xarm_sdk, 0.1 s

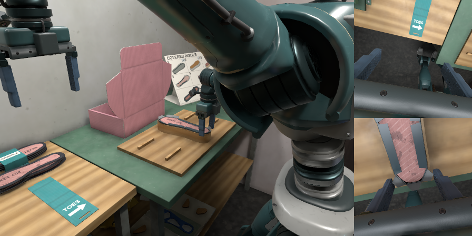R 353 -196 67, 0 0 -100, 0 -100 0, 72. L 450 337 339, 0 0 -100, 0 -100 0, 110. Base. Camera -17 563 483, 51 -76 -40, -83 -56 1
right.set_servo_cartesian([353.1, -195.8, 66.9, -180.0, 0.2, -0.3])
right.set_gripper_position(554)
left.set_servo_cartesian([449.5, 337.4, 339.2, -180.0, 0.0, 0.1])
left.set_gripper_position(850)
base.move(0.0, 0.0, 0.0)

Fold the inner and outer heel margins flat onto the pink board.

right.set_servo_cartesian([353.1, -195.8, 70.9, -180.0, 0.2, -0.3])
right.set_gripper_position(500)
left.set_servo_cartesian([449.5, 337.4, 339.1, -180.0, 0.0, 0.1])
